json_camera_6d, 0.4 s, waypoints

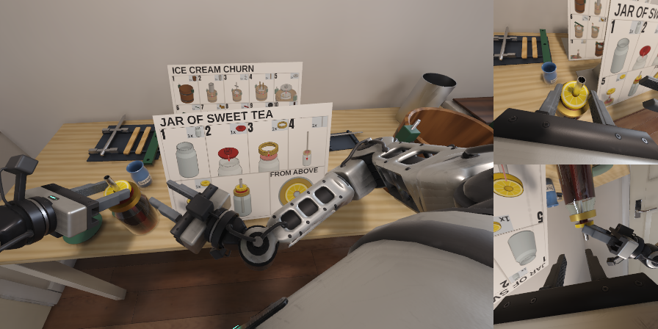R -162 59 401, -87 -38 32, -50 66 -57, 36. L -289 56 436, 29 -20 93, 93 27 -23, 49. Base. Head -29 49. Camera 536, 0 -65 -76
{"right": {"position": [-0.162, 0.059, 0.401], "rotation": [-0.006, 0.650, 0.760, -0.497, 0.658, -0.566], "gripper": 0.036}, "left": {"position": [-0.289, 0.056, 0.436], "rotation": [0.207, -0.941, -0.267, 0.934, 0.272, -0.234], "gripper": 0.049}, "base": [0.000, 0.000, 0.000], "head": [-0.505, 0.860]}

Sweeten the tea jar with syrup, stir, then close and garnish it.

{"right": {"position": [-0.162, 0.059, 0.401], "rotation": [-0.006, 0.650, 0.760, -0.497, 0.658, -0.566], "gripper": 0.036}, "left": {"position": [-0.289, 0.056, 0.436], "rotation": [0.207, -0.941, -0.268, 0.934, 0.272, -0.234], "gripper": 0.067}, "base": [0.000, 0.000, 0.000], "head": [-0.504, 0.860]}
